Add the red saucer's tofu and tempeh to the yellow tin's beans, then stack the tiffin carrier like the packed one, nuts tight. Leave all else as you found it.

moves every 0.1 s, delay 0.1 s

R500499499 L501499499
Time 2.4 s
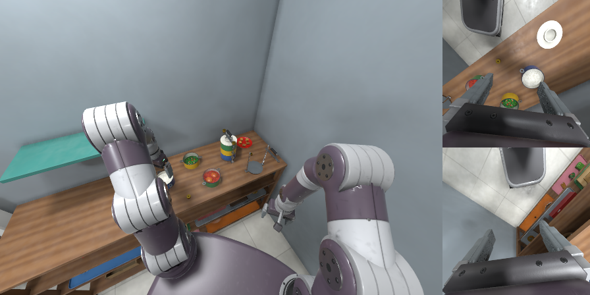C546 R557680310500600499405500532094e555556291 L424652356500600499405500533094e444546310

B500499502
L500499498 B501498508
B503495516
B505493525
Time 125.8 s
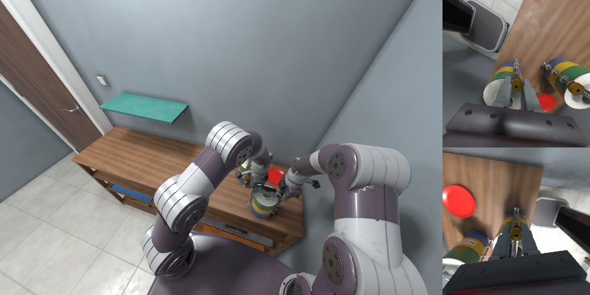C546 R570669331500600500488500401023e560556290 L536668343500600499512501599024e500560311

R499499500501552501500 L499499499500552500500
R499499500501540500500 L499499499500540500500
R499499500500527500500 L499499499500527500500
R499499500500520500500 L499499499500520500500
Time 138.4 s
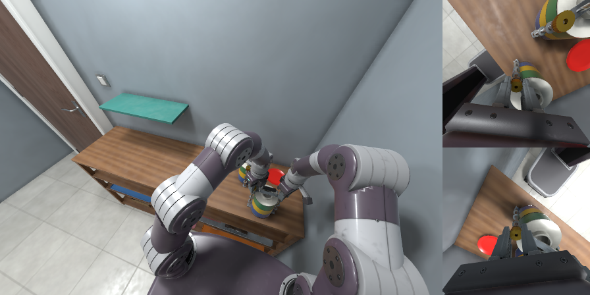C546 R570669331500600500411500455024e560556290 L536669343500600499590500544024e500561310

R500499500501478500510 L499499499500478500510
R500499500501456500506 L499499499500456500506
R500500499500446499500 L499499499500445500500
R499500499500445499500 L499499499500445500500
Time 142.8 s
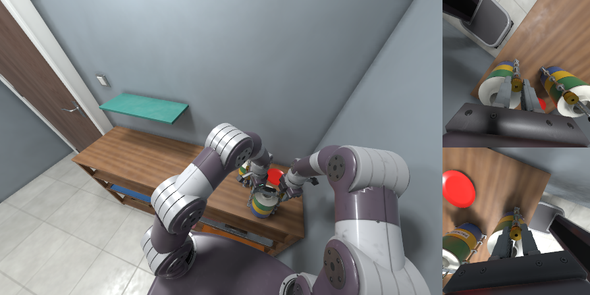C546 R570670331500600500508500400024e560557289 L536669343500600500493500600024e500561310

R499499500500555501500 L499499499500555500500
R499499500500554501500 L499499499501555500500
R500499500500555501500 L499499499501555500500
R500499500500548500510 L499499499500548500510
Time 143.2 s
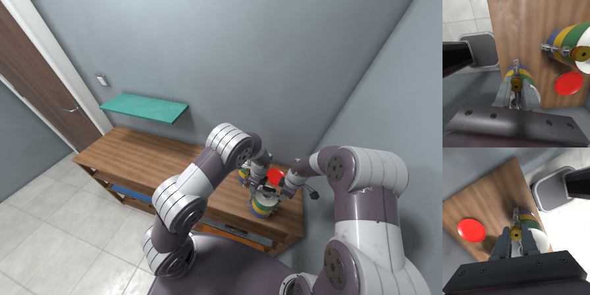C546 R570670331500600500435500424024e560557289 L536669343500600500566500575024e500561311

R500499500501511500506 L499499499500511500506
R499500500500471499500 L499499499500471500500
R499499499500450499500 L499500499500450500500
R499499499500446500500 L499499499500445500500
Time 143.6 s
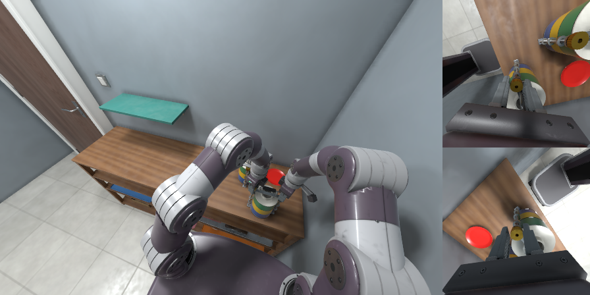C546 R570670331500600500435500424030e560557289 L536669343500600499566501575030e500561311

R499499499500445500500 L499499499500445500500
R499499499500445499500 L500499499500445500500
R499499499501445499500 L500499500500445500500
R499499499500452500485 L499499500500453500485
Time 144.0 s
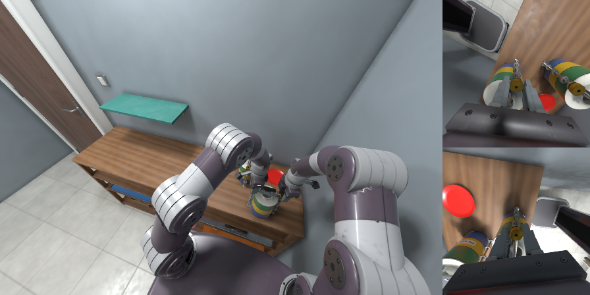C546 R570670331500600500508500400030e560557290 L536669343500600500493500600030e500561310

R500499499500489500500 L499499499500489500500
R500499500500529500500 L499499499500528500500
R500499500500551500500 L499499499500550500500
R500499500500555500500 L499499499500555500500
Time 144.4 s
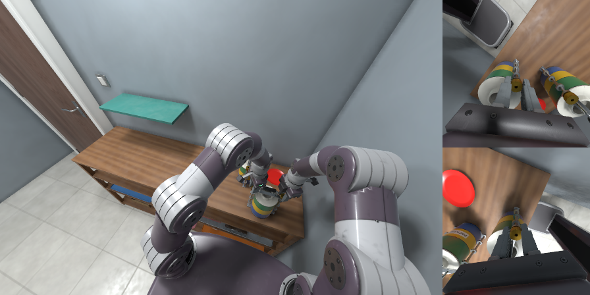C546 R570670331499600500509500400024e560557289 L536669343500600500492500600024e501561310

R500499500500556500500 L499500499500555500500
R500499500500553500500 L499500499500552500500
R500499500501541500500 L499500498500540500500
R500499500501528500500 L499500498500527500500
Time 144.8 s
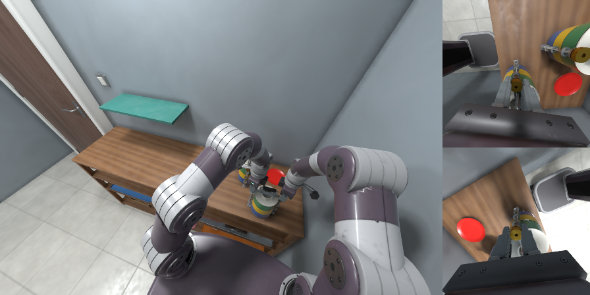C546 R570670331500600500439500421024e560557290 L536669343500600500563500578024e501561311

R500499500500521500500 L499499498500520500500
R500499501500519500500 L499499498500518500500
R500499501501519500500 L499499498500518500500
R500499500501514500510 L499499499500513500510
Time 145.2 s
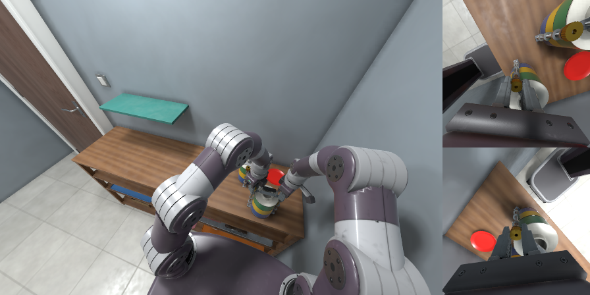C546 R570670331500600500418500443024e560557290 L536669343500600499583500556024e501561311

R500499500501490500506 L499499499500489500506
R499499500500463500500 L499499499500463500500
R499499499500449500500 L499500499500448500500
R499499499500446499500 L499500499500445500500
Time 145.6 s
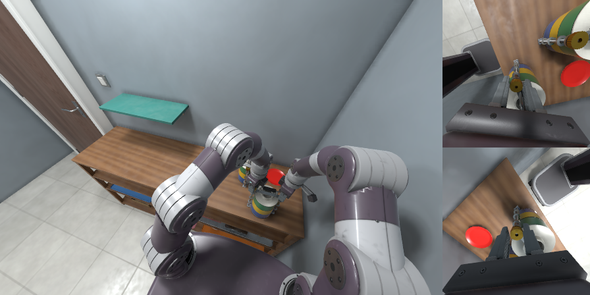C546 R570670331500600500436500424030e560557289 L536669343500600499566500575030e500561311

R499499499500445499500 L499499499500445500500
R499499499500445499500 L499499499500445500500
R499499499500446500500 L499499499500446500500
R499500499500453500485 L500499499500453500485
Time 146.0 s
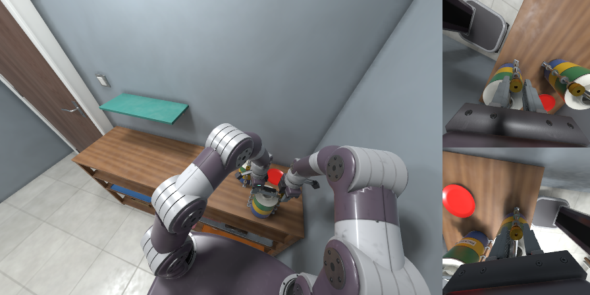C546 R570670331500600500508500400030e560557290 L536669343500600500492500600030e500561310

R500500499500489500500 L500499499500489500500
R500500499500528500500 L499499500500529500500
R500500499500550500500 L500499500500550500500
R500500499500555500500 L500499500500555500500
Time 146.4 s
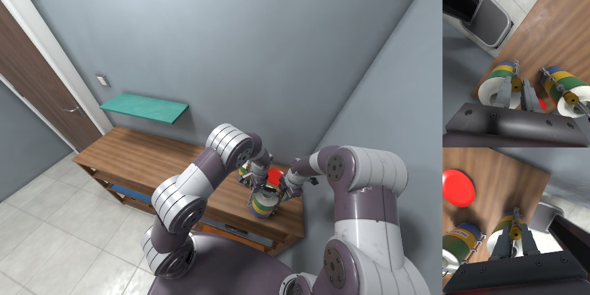C546 R570670331499600500509500400023e561557290 L536669343500600500492500600024e501561310

R500500499500556500500 L500499499500555500500
R500500499500555500500 L499499499500555500500
R500500499500555501500 L499499499500555500500
R500500500501551501500 L499499499500551500500
